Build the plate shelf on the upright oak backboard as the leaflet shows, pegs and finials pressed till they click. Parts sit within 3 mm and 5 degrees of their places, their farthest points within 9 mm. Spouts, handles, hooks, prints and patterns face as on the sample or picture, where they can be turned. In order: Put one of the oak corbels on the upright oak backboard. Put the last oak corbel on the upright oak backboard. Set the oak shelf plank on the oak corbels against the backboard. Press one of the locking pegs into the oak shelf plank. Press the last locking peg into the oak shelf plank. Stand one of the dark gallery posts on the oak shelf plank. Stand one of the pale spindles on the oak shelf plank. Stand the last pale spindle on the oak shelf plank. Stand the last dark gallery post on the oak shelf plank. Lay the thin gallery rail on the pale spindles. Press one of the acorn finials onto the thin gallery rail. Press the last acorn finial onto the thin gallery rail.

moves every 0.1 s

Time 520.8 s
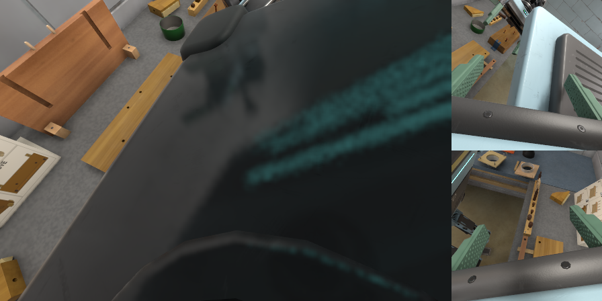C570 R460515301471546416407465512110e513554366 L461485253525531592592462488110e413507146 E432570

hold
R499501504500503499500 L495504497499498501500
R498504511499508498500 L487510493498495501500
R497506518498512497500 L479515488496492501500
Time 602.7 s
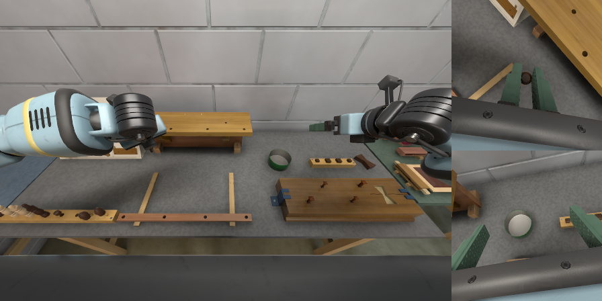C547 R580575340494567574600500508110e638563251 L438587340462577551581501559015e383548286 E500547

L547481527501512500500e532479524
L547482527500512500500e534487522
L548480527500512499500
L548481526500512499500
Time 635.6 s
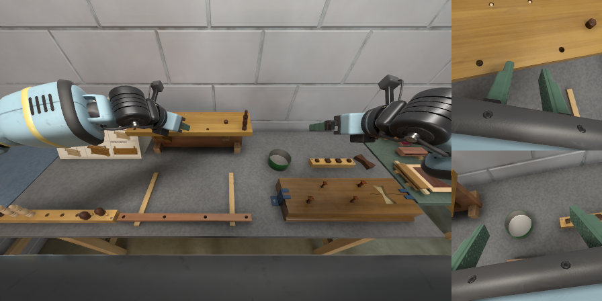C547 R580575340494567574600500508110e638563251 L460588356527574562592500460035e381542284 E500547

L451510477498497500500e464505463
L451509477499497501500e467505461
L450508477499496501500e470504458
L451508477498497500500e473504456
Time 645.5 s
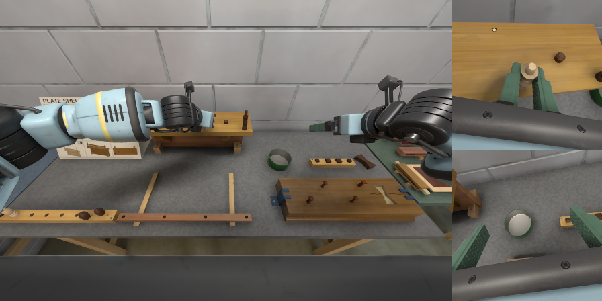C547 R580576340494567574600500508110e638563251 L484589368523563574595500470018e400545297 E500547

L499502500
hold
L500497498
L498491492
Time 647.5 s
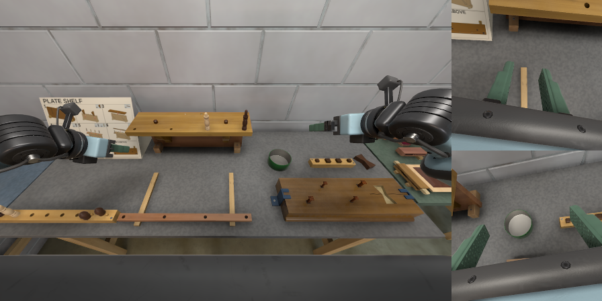C547 R580576340494567574600500508110e638563251 L416591333514576563598500479035e355545240 E500547

L447510479496498501500
L447511479496498501500
L447511479495498501500
L447510479496497501500e500505465
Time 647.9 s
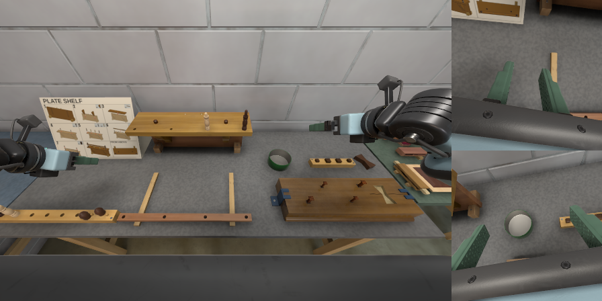C547 R580576340494567574600500508110e638563251 L391596323510581558599500483035e353547221 E500547

L448510480497497501500e502507467
L448511480498498500500e503507469
L447510479499498500500
L447510480501497501500
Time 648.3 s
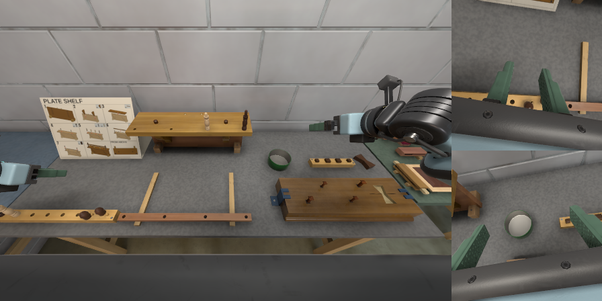C547 R580576341494567574600500508110e638563251 L368600315508583556599500487035e354550208 E500547

L448511480502497501500
L447509481505498500500
L447508481507498500500e507509478
L447508481509497500500e507513481
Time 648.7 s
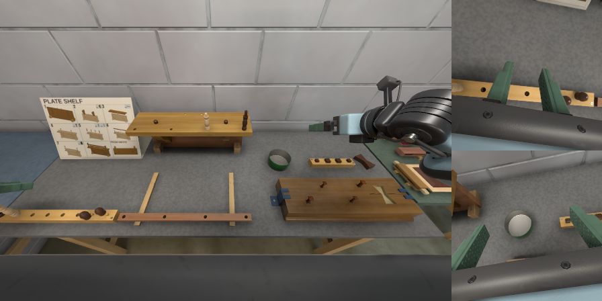C547 R580576341494567574600500508110e638564251 L348604308506580560599500490035e356552198 E500547

L448508482510498499500e506514486
L448507483511498499500e505517491
L449510482511498500500
L456516485510498500500
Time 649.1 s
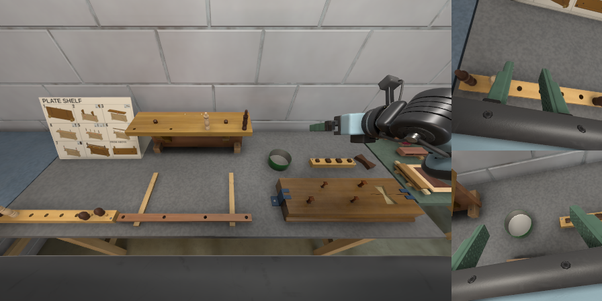C547 R580575340494567574600500508110e638563251 L325607300505570571600500493035e359558193 E500547

L466523488508498500500
L481530494
L494532498e502518507
L500521501e501511505
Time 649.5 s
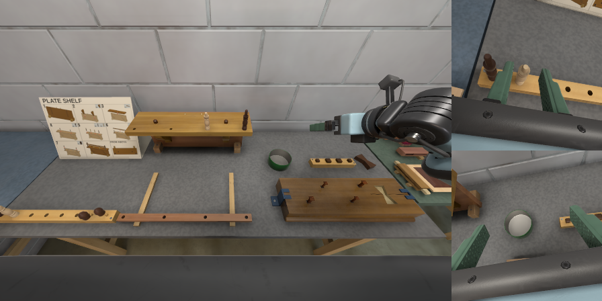C547 R580575340494567574600500508110e638563251 L313619296504563577600500495035e360567196 E500547

L500508500
hold
hold
L500508505
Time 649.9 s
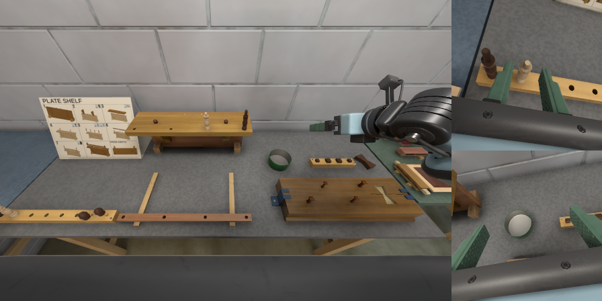C547 R580575340494567574600500508110e638563251 L313621296503563577600500496035e360567196 E500547

L500517509
L500519512
L500517511
L500513508
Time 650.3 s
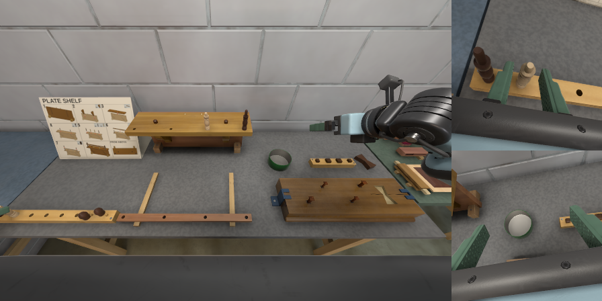C547 R580575340494567574600500508110e638563251 L313628300503563577600500495035e359570201 E500547

L500508505
L500504503
hold
hold
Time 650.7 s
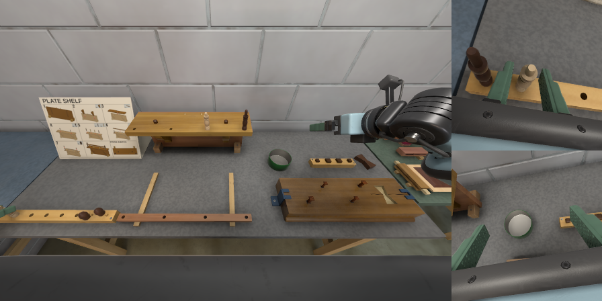C547 R580575340494567574600500508110e638563251 L313630302503563577600500495035e359571203 E500547

L500500499500500500472
hold
hold
hold
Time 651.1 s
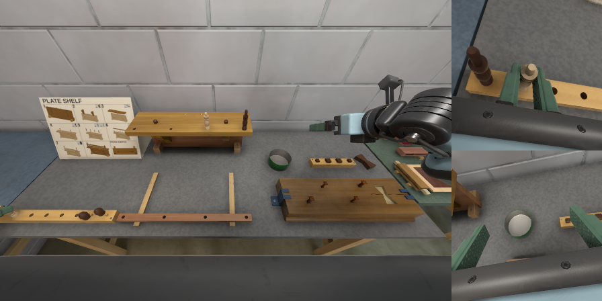C547 R580575340494567574600500508110e638563251 L313630301503563577600500495018e359571203 E500547

hold
hold
L500487500
L500472500
L502460501
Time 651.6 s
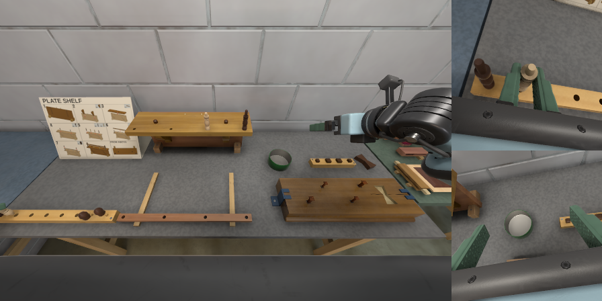C547 R580575340494567574600500508110e638563251 L313625301503563577600500496017e358568202 E500547

L506458502499500500500e499483489
L519465508495501500500e498480492
Re500499500 L532477514491501500500e496476499
L542485520489500501500e495476505
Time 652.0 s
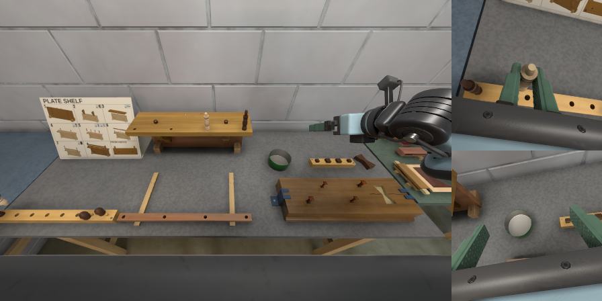C547 R580576340494567574600500508110e638563251 L321611305504569573600500495017e357559199 E500547

L546488521488500501500e495480510
L547489521489500500500
L546491521490500499500
L547489522492500499500
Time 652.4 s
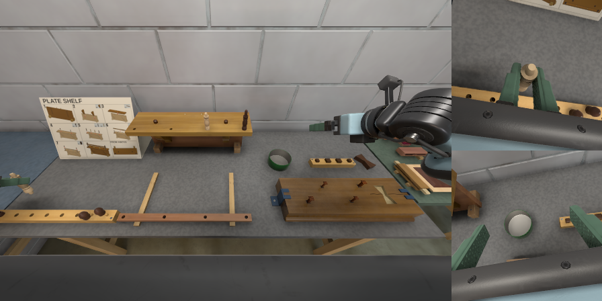C547 R580575340494567574600500508110e638563251 L341606313503579561600501495017e355551205 E500547

L547489522494500500500
L547488522497500500500
L547487523
L547487523501501499500
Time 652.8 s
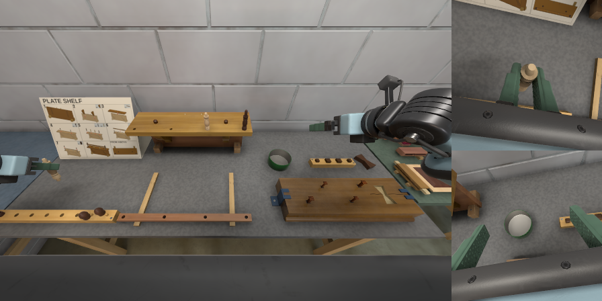C547 R580575340494567574600500508110e638563251 L364600324503582557600500494017e353548215 E500547

L547488524503501499500
L547487524505500500500
L547487524505500500500
L547487524505500500500
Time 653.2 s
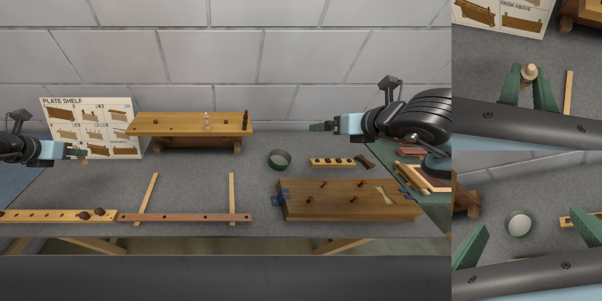C547 R580575340494567574600500508110e638563251 L381595333503579561600500494017e353547227 E500547

L547487524506500499500
L547487524506500499500e505492537
L546487524505500500500e508491539
L547485525506501500500
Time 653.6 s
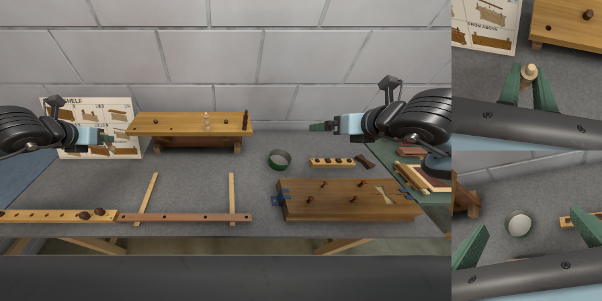C547 R580575340494567574600500508110e638563251 L402590343504574568600500494017e356544242 E500547

L547488524505501500500
L547486524505500500500
L547487524505500499500
L547487524506500499500e522492541
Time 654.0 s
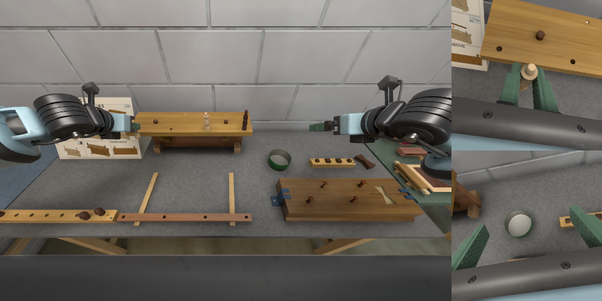C547 R580576340494567574600500508110e638563251 L425584354505568573600500493017e363542261 E500547

L546487524506500500500
L544490524505500500500
L539496525504500500500
L531505523
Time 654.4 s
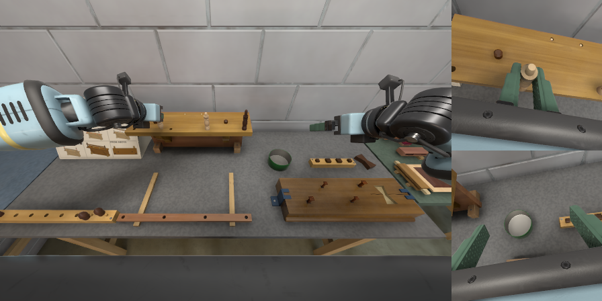C547 R580575340494567574600500508110e638563251 L443581365505563578600501493017e374540277 E500547

L521508519
L510506511e511500510
hold
hold
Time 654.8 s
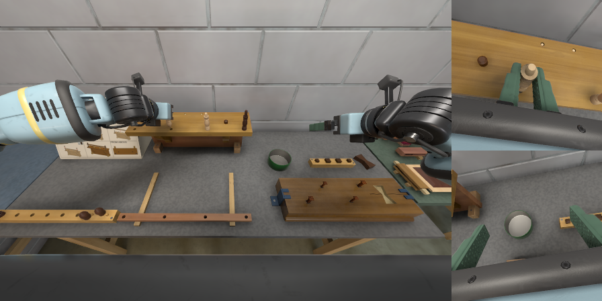C547 R580576341494567574600500508110e638563251 L447583369505562578600500493017e380541283 E500547

hold
L500501500
hold
L500503500
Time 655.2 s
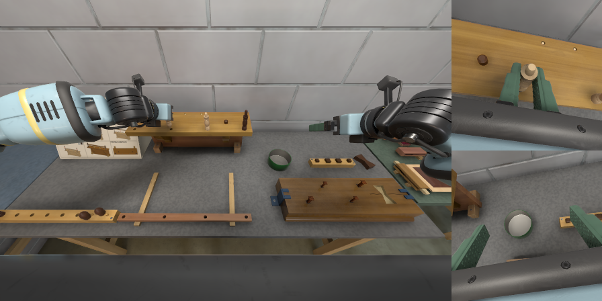C547 R580576340494567574600500508110e638563251 L447583369505562578600501493017e380541283 E500547

L501507500
L501511500
L500512500
L500512501
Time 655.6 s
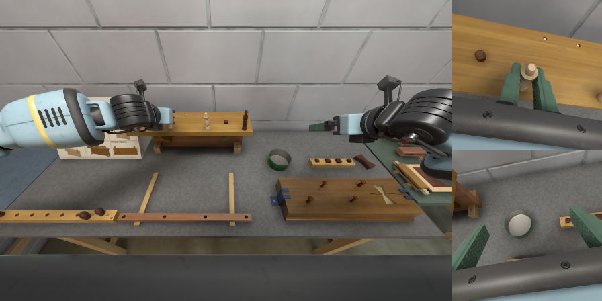C547 R580576341494567574600500508110e638563251 L447587369505562578600500493017e380543283 E500547

L500515501499500500500
L500514501498500500500
hold
L500511501
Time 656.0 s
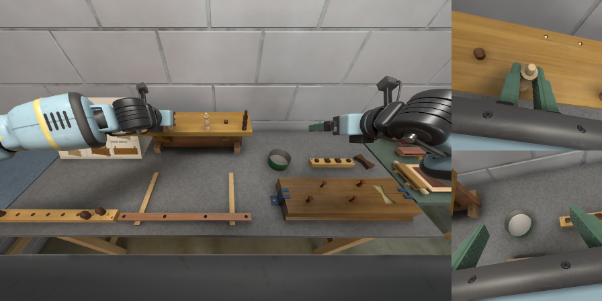C547 R580576341494567574600500508110e638563252 L447589370505562578600500493017e380544284 E500547

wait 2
L500506501498501500500
L500503500499501500517
L500502500
hold
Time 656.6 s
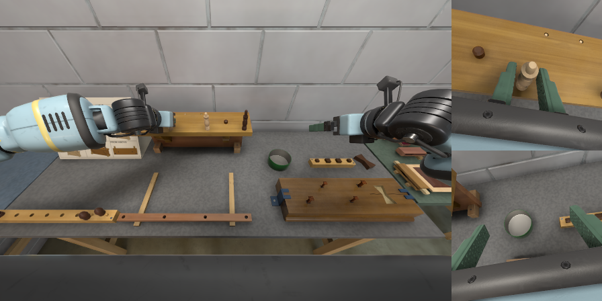C547 R580576340494567574600500508110e638563251 L447590369506563578600500493028e380545283 E500547

hold
L500498498
L499491492e497492497
L498482485
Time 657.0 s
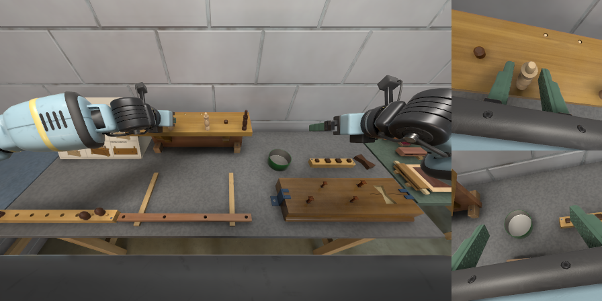C547 R580576340494567574600500508110e638563251 L447588367506563578600500493034e379543282 E500547

L494478477500499500500
L487478473
L474487474499499500500
L462498476498498500500
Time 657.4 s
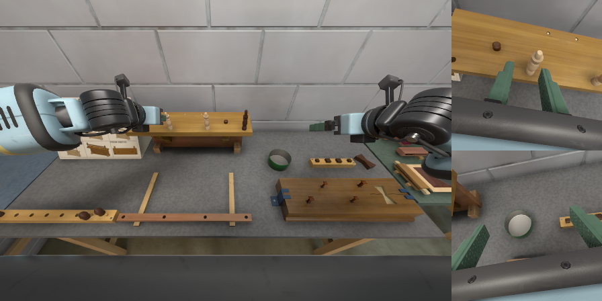C547 R580575340494567574600500508110e638563251 L441579357505563578600500494034e372540274 E500547

L454505478498498499500e472503459
L452508478498498499500e473504455
L450508477498498500500e476507453
L450509477497498500500e480508453
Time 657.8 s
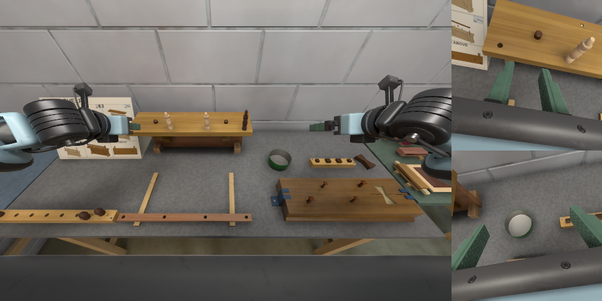C547 R580575340494567574600500508110e638563251 L420582347503565576600500497034e360542255 E500547

L449509478497497500500e483507452
L450508478498497500500
L449509478498498500500
L449509478497498500500
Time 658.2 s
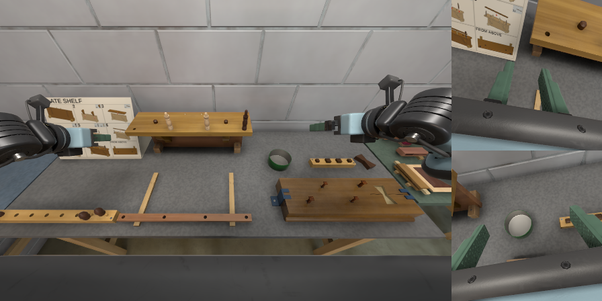C547 R580575340494567574600500508110e638563251 L398585338500568574600499501034e354546234 E500547

L450508478498497500500
L450508478498497500500
L449508477497498500500
L450508477497498500500
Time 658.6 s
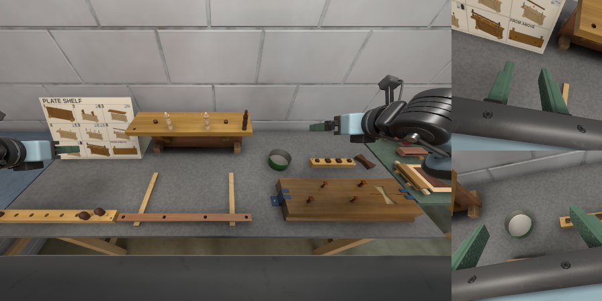C547 R580575340494567574600500508110e638563251 L377588329497570571600500504034e353548216 E500547

L450509477498497500500e504506470
L450509478498497500500e504507473
Re499502501 L450508478498498500500
L450508478499498500500e505502479
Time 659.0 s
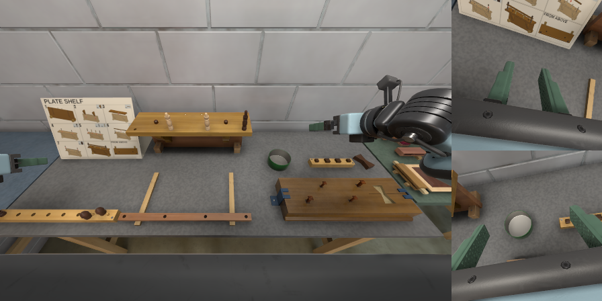C547 R580575341494566575600500508110e638563252 L355592320495572569600500508034e355552205 E500547

L450514478499497500500e505502482
L450508479501497501500
L451513479502498501500
L452514480503498501500
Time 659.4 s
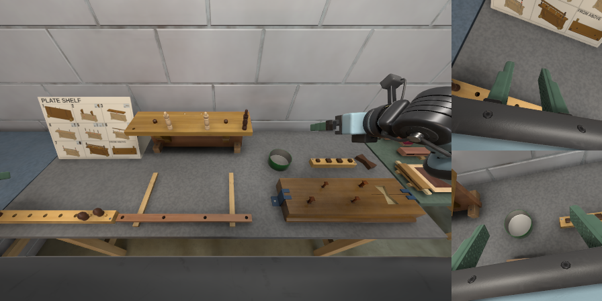C547 R580575339494567574600500508110e638563251 L336595311492572569599500511034e357551197 E500547

L452517480504497501500e503509492
L452518480506497501500e503514494
L453519481506498501500e502517499
L454522480505498501500
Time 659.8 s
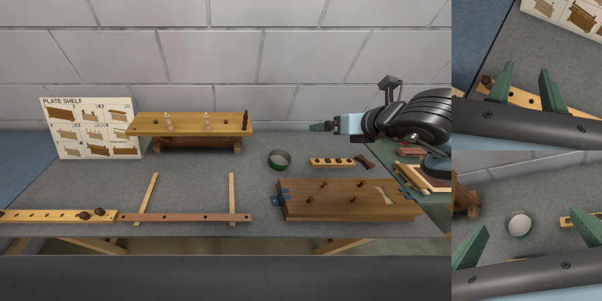C547 R580575340494567574600500508110e638564251 L315603303489567573599500515034e358557196 E500547

L461524484506498501500
L470531488504499501500
L484534494502499501500
L495533499
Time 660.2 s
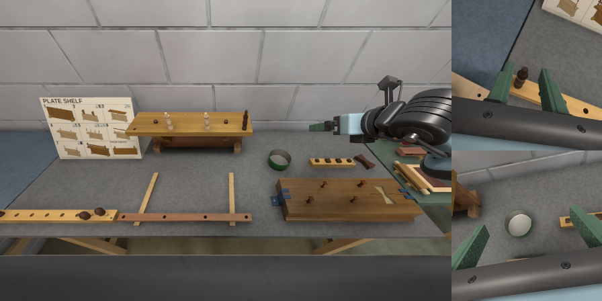C547 R580576340494567574600500508110e638564251 L300617297487562578599499517034e358565199 E500547

L500521500500500501500
L500507500
hold
hold
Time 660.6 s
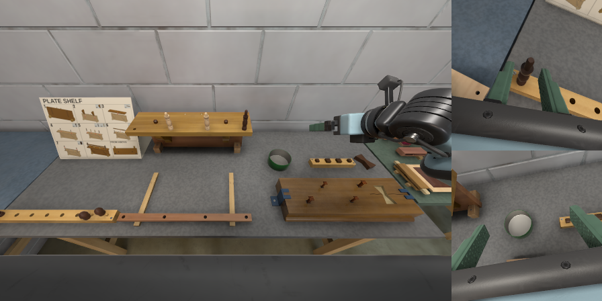C547 R580575340494567574600500508110e638564251 L299622297487561578599500517034e358567201 E500547

L500508503
L500516507e500509510
L499518510e500510513
L499516510499499500500e500508512
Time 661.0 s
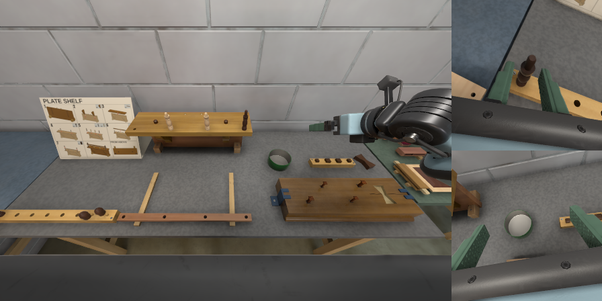C547 R580576340494567574600500508110e638564251 L299627299487561578599500517034e358570204 E500547

L499512507e501509509
L499508505e502510507
L500505503
hold
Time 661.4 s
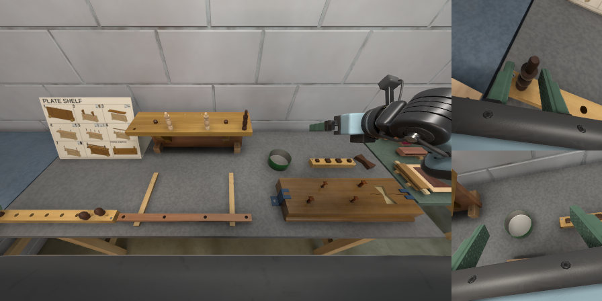C547 R580575340494567574600500508110e638564251 L299631302486562577598500518034e359574207 E500547

L500500500
L500499499500500500473
hold
L500500500
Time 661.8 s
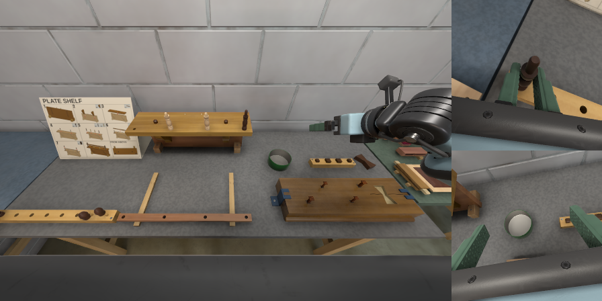C547 R580575340494567574600500508110e638564251 L299631301486562577598500518018e359573207 E500547

hold
hold
hold
R487505496500495500460 L500486500
R472510491501490500460 L500471500
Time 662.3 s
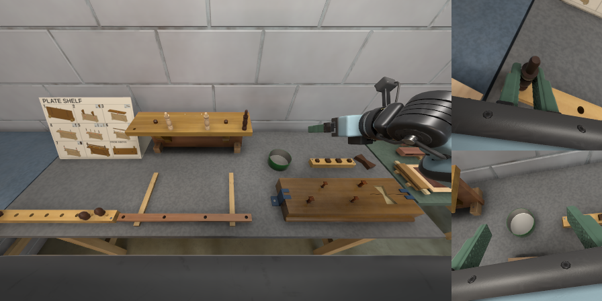C547 R578576340492567574599500511103e638564251 L299629301486562577598500518017e359572206 E500547

R460515486502486500460 L502460501
R455518483502483500460 L506457503499501500500e497481490
R452519483501482500460 L519464511496501500500
R450519482501481500500 L532474519494500499500
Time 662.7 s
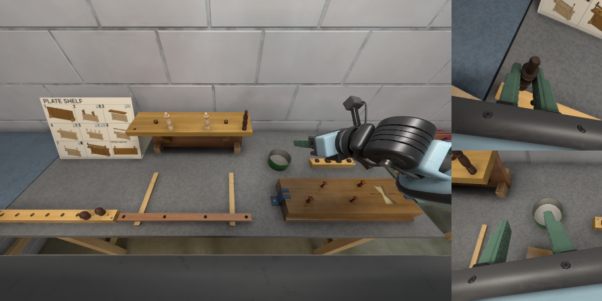C547 R560583333475565572594500533045e635570254 L303612304486564576599501517017e357563203 E500547

R450519482501481500500 L542483524493500498500e495478502
R451519482502482500500 L545485526493500498500e497483507
R451519482502482500500 L546485526494499499500e496487511
R451519481501482500500 L546486526496499499500e496491513
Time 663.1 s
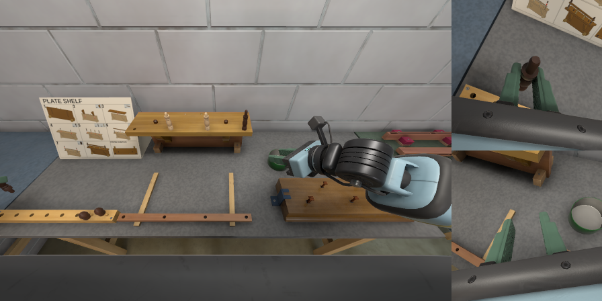C547 R538591325456564564582498558034e629578259 L322606314487572569598501517017e355555205 E500547

R452518481501481500500 L546485527e497493513
R452518481501481500500 L545484528e496494516
R452520481501482500500 L545486527501500500500e496495518
R451519481502482500500 L545484527503500500500e497495519
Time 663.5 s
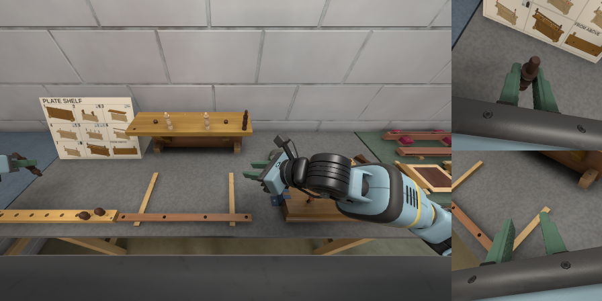C547 R517599317441563551563497578034e620587265 L342599326487572568598501518017e354552211 E500547

R452519481502482500500 L545485527503500500500e498494522
R453518480501482500500 L546484528503500500500e499493527
R453518480501482500500 L546484528503500500500e499492530
R453519480501481500500 L546485528503500500500
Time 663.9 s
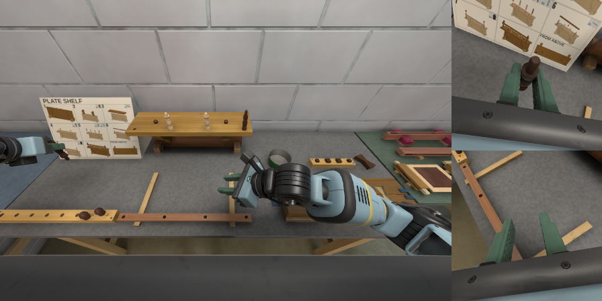C547 R494608307428562532537495593034e608594272 L364592339487568572598500518017e353549222 E500547

R453519480501481500500e469509517 L545485528503500500500
R453518480501482500500e467506517 L545484528503500501500
R454518480502482500500 L545484527503500501500
R456520481502483500500 L546483527503500500500
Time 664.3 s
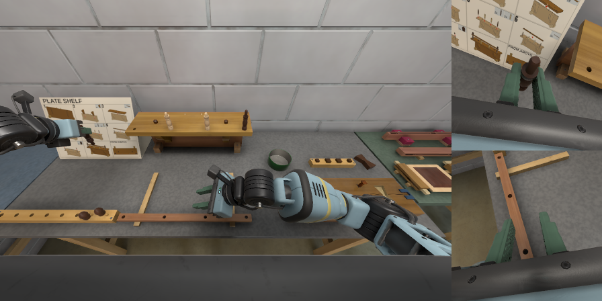C547 R474616299422561513510492599034e594597279 L383585350486565575598500518017e355544238 E500547

R464525486501487500500 L545484527503500500500
R473529491500492500500 L545485528503500501500e515485543
R483530496 L542490529503500501500e518486543
R490526499500499500500 L538494528e520488540
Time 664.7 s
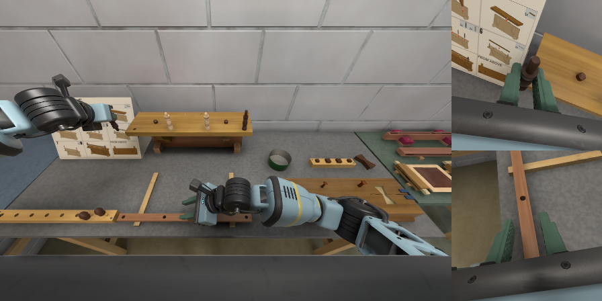C547 R464627295421561506500491600034e583601280 L400580361486562577598500518017e361538257 E500547

R495517500 L529503525501500500500
L520506521
L510509512
hold
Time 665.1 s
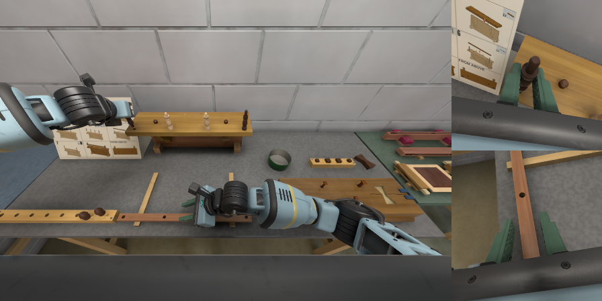C547 R463631295421561505500491600034e582603279 L410582369486561578598500518017e368537268 E500547

hold
hold
hold
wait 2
R500500501
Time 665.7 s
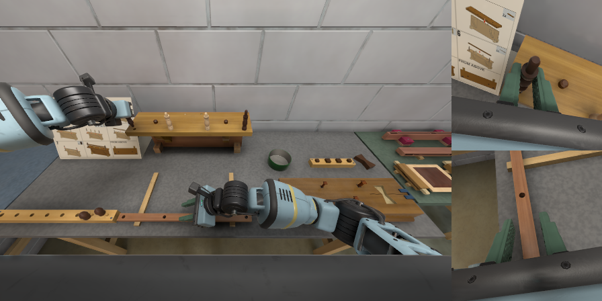C547 R463631296421561505500491600034e582603279 L410582369486561578598500518017e368538268 E500547

hold
hold
hold
L501505499
L501510498500499500500
